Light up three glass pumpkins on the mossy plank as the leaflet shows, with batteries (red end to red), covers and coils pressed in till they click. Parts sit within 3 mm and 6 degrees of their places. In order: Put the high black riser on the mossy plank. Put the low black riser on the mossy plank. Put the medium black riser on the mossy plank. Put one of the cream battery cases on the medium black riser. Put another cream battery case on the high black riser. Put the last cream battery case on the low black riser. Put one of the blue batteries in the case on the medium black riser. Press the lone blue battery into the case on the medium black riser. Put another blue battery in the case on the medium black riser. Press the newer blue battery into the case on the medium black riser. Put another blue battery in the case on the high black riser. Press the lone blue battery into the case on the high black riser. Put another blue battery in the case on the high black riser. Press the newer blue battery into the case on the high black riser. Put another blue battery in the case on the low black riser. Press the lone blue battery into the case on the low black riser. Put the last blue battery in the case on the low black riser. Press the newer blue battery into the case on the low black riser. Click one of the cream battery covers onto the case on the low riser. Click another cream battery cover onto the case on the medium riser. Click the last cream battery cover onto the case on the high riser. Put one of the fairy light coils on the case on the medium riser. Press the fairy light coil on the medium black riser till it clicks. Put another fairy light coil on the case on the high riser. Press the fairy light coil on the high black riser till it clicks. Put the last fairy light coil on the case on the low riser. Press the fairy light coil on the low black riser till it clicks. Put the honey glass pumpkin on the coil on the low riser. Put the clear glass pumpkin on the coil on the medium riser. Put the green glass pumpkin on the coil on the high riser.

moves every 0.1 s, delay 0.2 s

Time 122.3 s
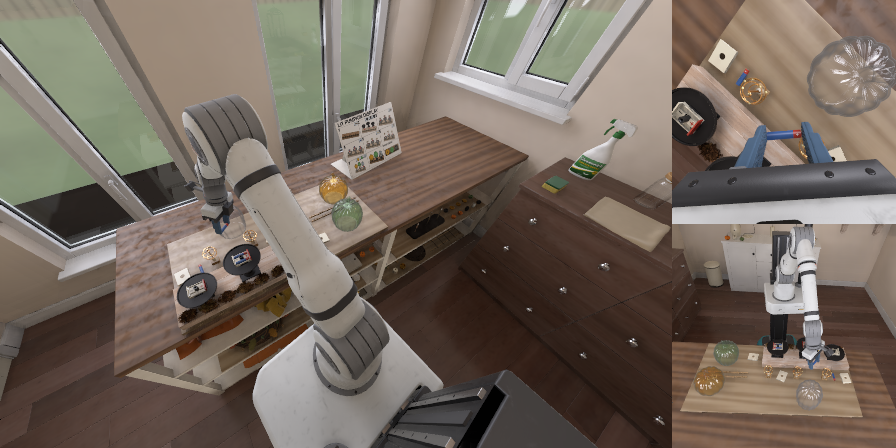C549 R400656380482598493523511597043e462540333 E460549

R482505440499531492500
R483505444500529493500
R486505453501525495500
R489506463501520496500
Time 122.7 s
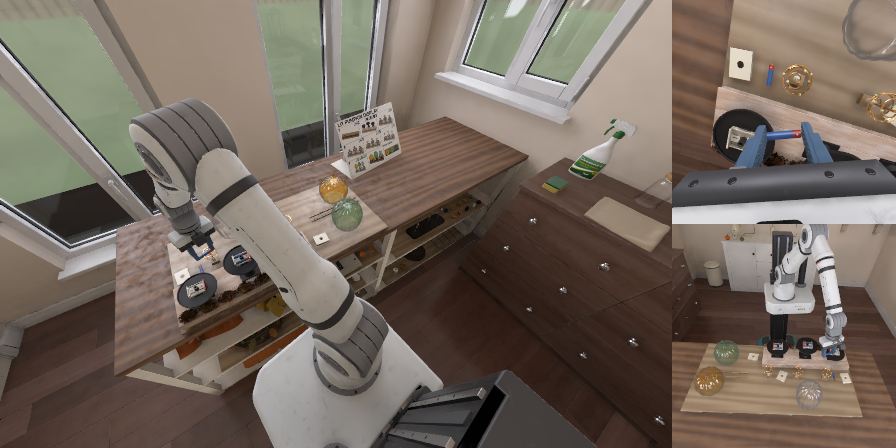C549 R393659354493600497564506577043e455537319 E460549

R493513476500513498500
R496520486500507499500
R498521494499503499500
R499516498
